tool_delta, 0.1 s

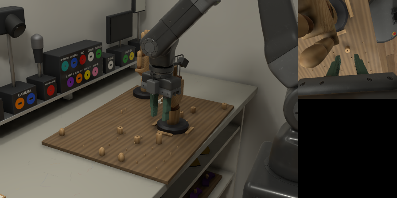R 45 477 1063, 0 100 0, 73 0 -68, 34. Base. Camera 585, 1 38 93, 100 -3 0

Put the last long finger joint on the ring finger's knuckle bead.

R499500528500500500500 B500500500
